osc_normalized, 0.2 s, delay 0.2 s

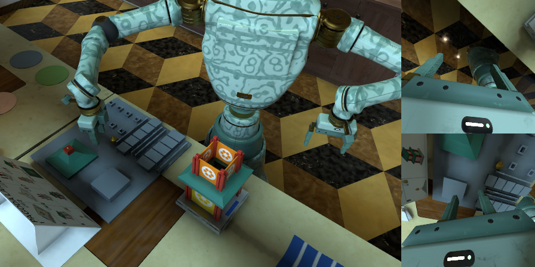R 489 -449 197, 0 1 -100, -100 -10 0, 46. L 348 296 218, -1 -1 -100, 0 -100 1, 110. Base. Camera 1108 12 1009, -66 -12 -74, -23 97 5

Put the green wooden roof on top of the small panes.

[-0.008, -0.249, -0.134, 0.003, 0.003, -0.215, 0.17, 0.000, 0.000, 0.000, 0.000, 0.000, 0.000, -1.00, 0.000, 0.000, 0.000]
